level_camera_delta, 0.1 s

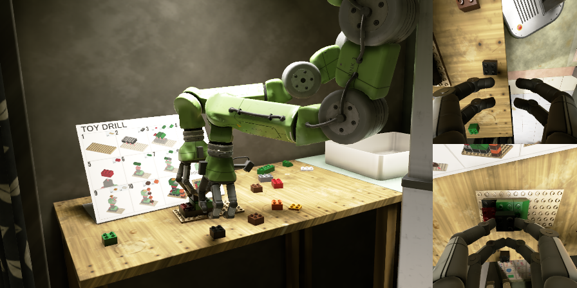R -64 356 1068, 4 99 -12, 93 0 37, 25, tips 19 -20 146, 18 21 146, -18 6 142, -18 -4 141. L -17 357 892, -11 99 -4, 36 0 -93, 31, tips 18 23 130, 18 -23 130, -18 -23 130, -18 23 130. Base. Camera 427, -1 20 98, 100 4 0

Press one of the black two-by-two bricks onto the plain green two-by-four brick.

R500507500500500500485t500525488i500463481m500480489r500518489 L500500500i500500500m500500500r500500500 B500500500
